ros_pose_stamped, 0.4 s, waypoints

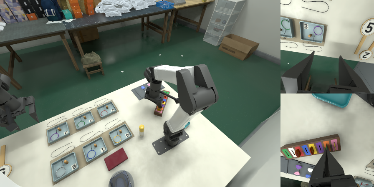R 246 -352 48, 1 -1 -100, -62 78 -1, 0. L 399 291 129, 6 0 -100, -5 100 0, 75. Camera -90 -37 644, 60 -32 -74, -47 -88 0
right_pose: {position: {x: 0.2462, y: -0.3518, z: 0.0478}, orientation: {x: -0.329, y: 0.944, z: -0.006, w: 0.003}}
right_gripper: {position: 0.0005}
left_pose: {position: {x: 0.3992, y: 0.2915, z: 0.1289}, orientation: {x: -0.026, y: 0.999, z: 0.000, w: 0.030}}
left_gripper: {position: 0.0750}

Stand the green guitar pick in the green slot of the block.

right_pose: {position: {x: 0.2534, y: -0.3624, z: 0.0853}, orientation: {x: -0.332, y: 0.943, z: -0.019, w: 0.027}}
right_gripper: {position: 0.0000}
left_pose: {position: {x: 0.3992, y: 0.2914, z: 0.1289}, orientation: {x: -0.026, y: 0.999, z: 0.000, w: 0.030}}
